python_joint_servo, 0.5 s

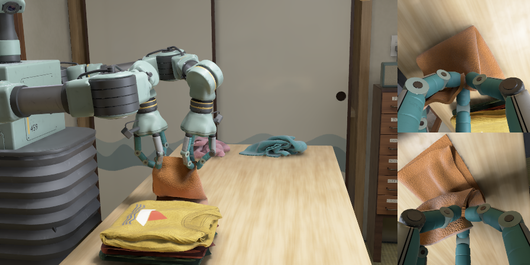R joints 94 8 -88 111 -127 107 122, 405 51 947, 12 7 -99, -60 80 -1, 5, tips 0 -11 143, 7 6 143, -9 4 143. L joints 99 17 -99 83 -110 111 32, 507 65 946, -16 5 -99, 99 6 -16, 6, tips 0 11 145, 10 -5 144, -9 -6 144. Torso joints 327. Base. Camera 768 -1168 1290, -19 96 -20, 98 19 -3
right.servo_j([1.642, 0.146, -1.541, 1.940, -2.220, 1.875, 2.126])
right.gripper.move(0.005)
right.move_thumb(0.000, -0.011, 0.143)
right.move_index(0.007, 0.006, 0.143)
right.move_middle(-0.009, 0.004, 0.143)
left.servo_j([1.727, 0.296, -1.727, 1.448, -1.916, 1.938, 0.552])
left.gripper.move(0.006)
left.move_thumb(0.000, 0.011, 0.145)
left.move_index(0.010, -0.005, 0.144)
left.move_middle(-0.009, -0.006, 0.144)
torso.move(0.327)
base.move(0.000, 0.000, 0.000)

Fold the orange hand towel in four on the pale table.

right.gripper.move(0.006)
right.move_thumb(0.000, 0.005, 0.134)
right.move_index(-0.012, -0.007, 0.128)
right.move_middle(0.012, -0.007, 0.127)
left.gripper.move(0.000)
left.move_thumb(0.000, 0.004, 0.142)
left.move_index(0.001, 0.000, 0.139)
left.move_middle(0.000, 0.000, 0.139)
